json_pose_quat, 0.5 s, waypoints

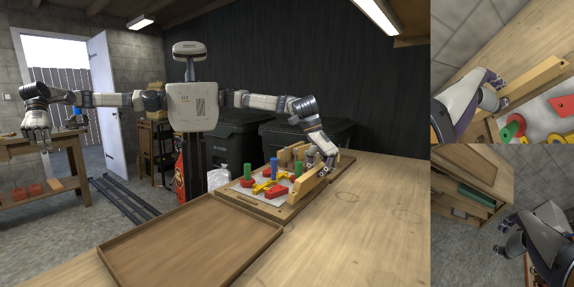R 470 -560 202, -1 0 -100, 94 34 -1, 38, tips 15 20 125, 24 73 125, 7 73 125, -10 40 66, -22 39 60. L 700 356 102, -17 -11 -98, -82 -53 20, 14, tips 15 -31 124, 24 -60 125, 6 -60 126, -10 -43 56, -22 -42 51. Base. Camera 1304 -96 384, -96 17 -24, 18 98 -4
{"right": {"position": [0.470, -0.560, 0.202], "rotation": [0.002, -0.573, -0.820, 0.004], "gripper": 0.038, "thumb": [0.015, 0.020, 0.125], "index": [0.024, 0.073, 0.125], "middle": [0.007, 0.073, 0.125], "ring": [-0.010, 0.040, 0.066], "little": [-0.022, 0.039, 0.060]}, "left": {"position": [0.700, 0.356, 0.102], "rotation": [0.090, 0.874, -0.475, -0.048], "gripper": 0.014, "thumb": [0.015, -0.031, 0.124], "index": [0.024, -0.060, 0.125], "middle": [0.006, -0.060, 0.126], "ring": [-0.010, -0.043, 0.056], "little": [-0.022, -0.042, 0.051]}, "base": [0.000, 0.000, 0.000]}

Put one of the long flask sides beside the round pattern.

{"right": {"rotation": [0.002, -0.573, -0.820, 0.003], "index": [0.024, 0.074, 0.125], "little": [-0.021, 0.040, 0.059]}, "left": {"position": [0.707, 0.315, 0.096], "rotation": [0.103, 0.878, -0.465, -0.057], "gripper": 0.000, "thumb": [0.017, -0.055, 0.115], "index": [0.021, -0.049, 0.121], "middle": [0.005, -0.047, 0.119], "ring": [-0.011, -0.042, 0.056], "little": [-0.021, -0.041, 0.051]}}
